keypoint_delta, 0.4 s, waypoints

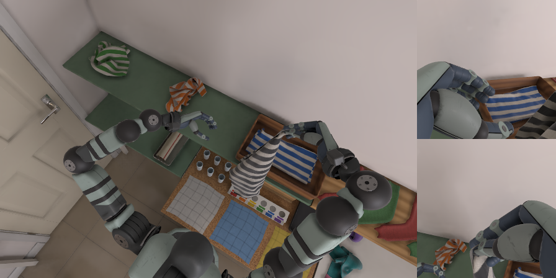R 218 491 257, -77 50 40, 47 3 88, 0, tips 10 39 104, 18 40 105, 3 43 107, -11 38 102. L 47 716 360, 75 50 -43, -50 0 -87, 37, tips 13 -15 105, 17 -64 106, 4 -65 105, -11 -65 102. Base. Camera 1431, 5 91 42, 100 -6 0

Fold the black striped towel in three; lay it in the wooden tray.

R499500500500500500500500500t507532483i497481490m501487492r500500500 L499500500498500496503500504t500500500i500500500m500500500r500500500 B493560500
